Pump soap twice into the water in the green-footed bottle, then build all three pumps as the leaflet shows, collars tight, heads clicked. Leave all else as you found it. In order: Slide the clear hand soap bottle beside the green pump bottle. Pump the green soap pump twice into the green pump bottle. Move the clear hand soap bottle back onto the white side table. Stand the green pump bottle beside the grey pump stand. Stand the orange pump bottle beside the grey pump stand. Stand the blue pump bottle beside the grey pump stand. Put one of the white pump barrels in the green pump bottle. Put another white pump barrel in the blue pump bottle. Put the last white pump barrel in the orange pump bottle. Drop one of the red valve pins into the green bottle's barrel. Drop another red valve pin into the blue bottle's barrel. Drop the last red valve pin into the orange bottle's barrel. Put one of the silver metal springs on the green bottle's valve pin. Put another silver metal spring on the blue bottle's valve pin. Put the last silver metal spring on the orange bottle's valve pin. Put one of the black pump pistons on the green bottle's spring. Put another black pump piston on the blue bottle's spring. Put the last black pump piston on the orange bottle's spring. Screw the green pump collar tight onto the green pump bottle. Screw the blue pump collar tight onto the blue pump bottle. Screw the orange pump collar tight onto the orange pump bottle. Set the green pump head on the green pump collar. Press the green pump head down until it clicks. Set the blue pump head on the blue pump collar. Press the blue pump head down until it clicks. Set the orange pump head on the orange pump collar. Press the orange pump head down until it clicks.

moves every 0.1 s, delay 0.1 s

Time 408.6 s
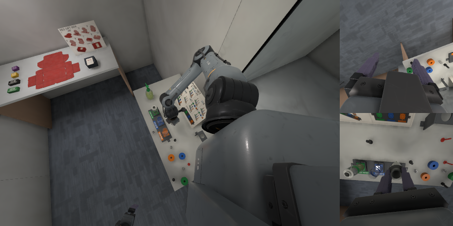C566 R498707327509599506565499424029e538604369 L448693186500600500518500598094e535650165 E420566

R457498527502500499500
R461498524
R467498520501499499500
R476500515e482501498
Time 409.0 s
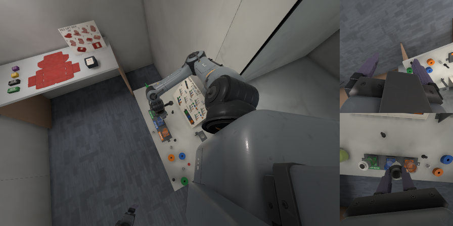C566 R482706338510599508564499424029e532607367 L448693186500600500518500598094e535650165 E420566

R485502510e486497500
R493504506e493498500
R498506502
R499506500
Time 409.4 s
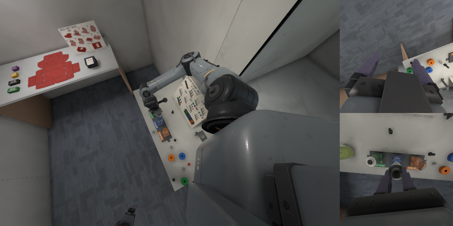C566 R474707343511599509565499424029e526607367 L448693186500600500518500598094e535650165 E420566

R500505500
R500503499
R500502499
hold
